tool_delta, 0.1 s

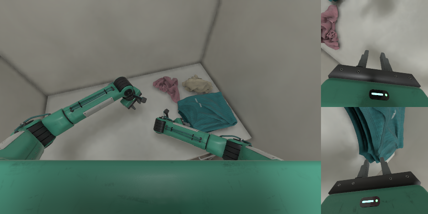R 161 805 364, 76 61 24, 58 -79 19, 35. L -143 688 452, 12 98 16, -60 21 -77, 36. Base. Head 0 57. Camera 1717, 0 84 54, 100 0 0

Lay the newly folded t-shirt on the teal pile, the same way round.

R497506494514500500504 L500500500 B500500500
